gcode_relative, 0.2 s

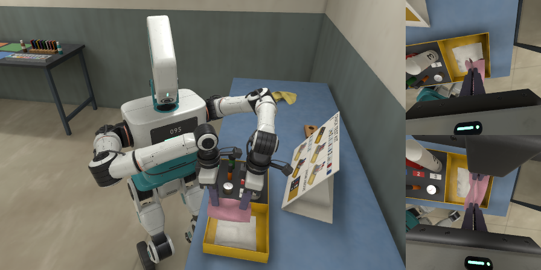R 471 -9 187, 8 9 -99, 77 -64 0, 4. L 530 63 187, -10 -12 -99, 77 -64 0, 4. Base. Camera 1004 -342 888, -72 39 -57, 49 87 -1

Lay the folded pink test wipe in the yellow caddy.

T1 G91 G1 X-1.5 Y15.8 Z-11.7 A0.0 B0.0 C0.0 S0.0
T2 G91 G1 X-1.0 Y16.0 Z-11.9 A0.0 B0.0 C0.0 S0.6
